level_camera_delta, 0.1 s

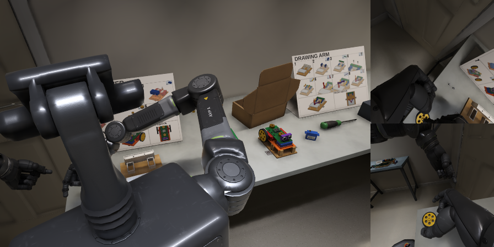R -351 578 469, -7 73 -68, -99 1 11, 52, tips 15 1 124, 15 92 126, 6 44 75, -10 40 66, -21 39 59. L -471 550 536, 68 60 41, 72 -64 -26, 0, tips 21 -44 80, 17 -48 125, 6 -43 74, -10 -40 66, -22 -39 60. Base. Camera 667, -2 57 82, 100 4 0

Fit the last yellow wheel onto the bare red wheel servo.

R497514500500500500501t500500500i500500500m500500500r500500500l500500500 L500500500t500500500i500500500m500500500r500500500l500500500 B500500500
